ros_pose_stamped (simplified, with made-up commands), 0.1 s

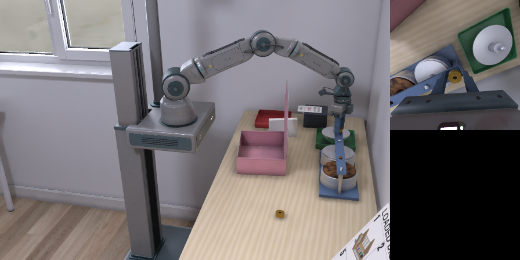R 717 144 134, 1 -1 -100, 35 94 -1, 40. Base. Camera 634 -1629 958, -27 86 -43, 96 27 -5
pose: {position: {x: 0.7174, y: 0.1437, z: 0.1337}, orientation: {x: 0.176, y: 0.984, z: -0.005, w: 0.005}}
gripper: {position: 0.0398}
base: {forward: 0.0000, left: 0.0000, turn_left: 0.000}

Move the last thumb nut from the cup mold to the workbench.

pose: {position: {x: 0.7174, y: 0.1438, z: 0.1335}, orientation: {x: 0.433, y: 0.901, z: 0.000, w: 0.006}}
